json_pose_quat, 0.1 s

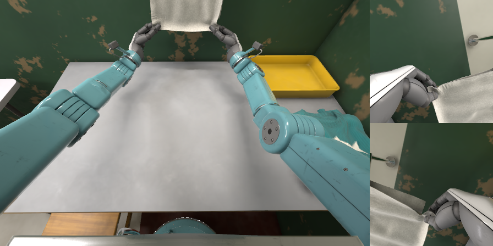R 780 -101 205, 35 85 40, 94 -32 -15, 0, tips 16 43 123, 20 55 125, 5 47 124. L 787 99 207, 35 -84 41, -94 -31 15, 0, tips 16 -45 122, 24 -54 124, 5 -51 123. Base. Head 0 56. Camera 167 0 502, 56 0 -83, 0 -100 0
{"right": {"position": [0.780, -0.101, 0.205], "rotation": [0.522, -0.479, -0.264, -0.655], "gripper": 0.000, "thumb": [0.016, 0.043, 0.123], "index": [0.020, 0.055, 0.125], "middle": [0.005, 0.047, 0.124]}, "left": {"position": [0.787, 0.099, 0.207], "rotation": [0.522, 0.474, -0.264, 0.658], "gripper": 0.000, "thumb": [0.016, -0.045, 0.122], "index": [0.024, -0.054, 0.124], "middle": [0.005, -0.051, 0.123]}, "base": [0.000, 0.000, 0.000], "head": [0.000, 0.980]}

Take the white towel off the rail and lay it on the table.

{"right": {"thumb": [0.019, 0.065, 0.112], "index": [0.020, 0.040, 0.118], "middle": [0.005, 0.040, 0.120]}, "left": {"position": [0.789, 0.103, 0.209], "rotation": [0.518, 0.472, -0.264, 0.662], "thumb": [0.018, -0.063, 0.113], "index": [0.020, -0.039, 0.117], "middle": [0.005, -0.046, 0.121]}, "head": [0.001, 0.978]}
